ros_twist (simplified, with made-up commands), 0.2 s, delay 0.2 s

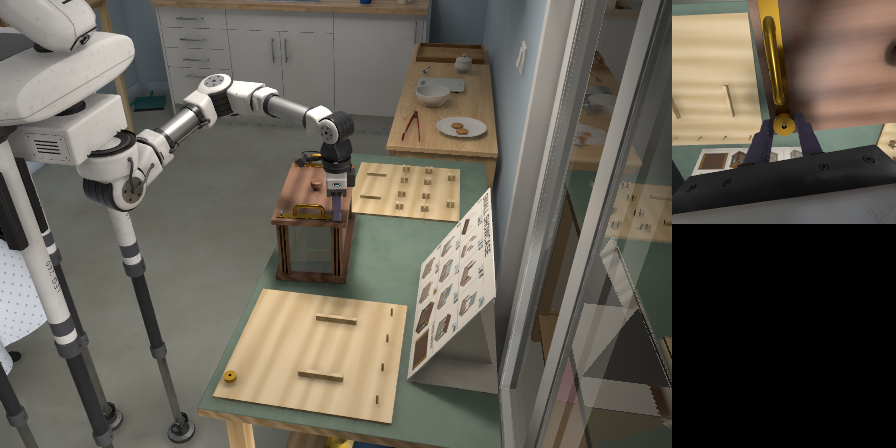R 707 187 219, 0 0 -100, -21 98 0, 32. Base. Camera 966 -986 965, -18 82 -55, 98 21 -1

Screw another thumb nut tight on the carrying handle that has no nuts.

twist: {linear: {x: -0.004, y: 0.000, z: -0.002}, angular: {x: 0.00, y: 0.00, z: 2.06}}
gripper: {position: 0.032}
cmd_vel: {linear: {x: 0.000, y: 0.000}, angular: {z: 0.00}}
